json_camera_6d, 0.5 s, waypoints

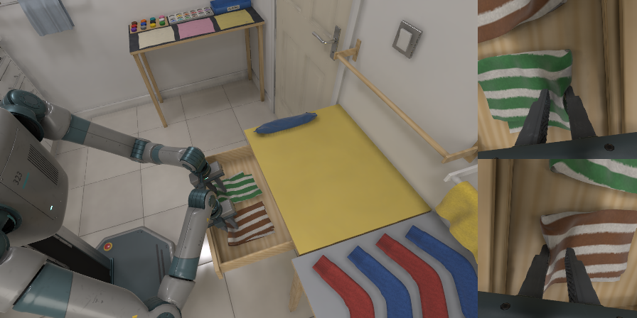R -28 268 1033, 34 53 77, 89 -44 -9, 24. L -79 137 1145, 34 54 77, -90 43 9, 24. Base. Camera 1641, -9 -63 -77
{"right": {"position": [-0.028, 0.268, 1.033], "rotation": [-0.290, -0.723, 0.627, 0.894, -0.438, -0.093], "gripper": 0.024}, "left": {"position": [-0.079, 0.137, 1.145], "rotation": [0.283, 0.725, -0.628, -0.898, 0.430, 0.092], "gripper": 0.024}, "base": [0.000, 0.000, 0.000]}

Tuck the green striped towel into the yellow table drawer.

{"right": {"position": [-0.041, 0.270, 1.030], "rotation": [-0.290, -0.723, 0.627, 0.908, -0.415, -0.059], "gripper": 0.028}, "left": {"position": [-0.093, 0.139, 1.141], "rotation": [0.283, 0.725, -0.628, -0.912, 0.406, 0.059], "gripper": 0.029}, "base": [0.000, 0.000, 0.000]}
